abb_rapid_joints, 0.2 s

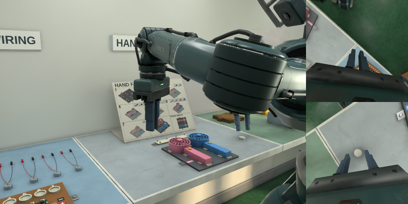R joints 98 99 -121 137 -94 77 -98, 217 -327 57, -17 17 -97, 70 71 0, 44. L joints 107 73 -93 117 100 -99 44, 380 328 233, 1 0 -100, 0 100 0, 12. Torso joints 381. Base. Camera 120 847 417, 44 -88 -21, -89 -45 1
T_ROB_R: MoveAbsJ [97.9,98.6,-121.1,136.9,-93.8,76.6,-97.8], vmax, fine, tool0;
T_ROB_R: g_MoveTo 44.3;
T_ROB_L: MoveAbsJ [107.1,73.3,-93.1,116.9,100.2,-99.4,44.2], vmax, fine, tool0;
T_ROB_L: g_MoveTo 11.6;
Set_torso [381.1];
Set_base [0.0,0.0,0.0];

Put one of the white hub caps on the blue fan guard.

T_ROB_R: MoveAbsJ [97.8,98.3,-121.3,136.8,-94.0,76.3,-97.6], vmax, fine, tool0;
Set_base [0.1,0.1,0.0];
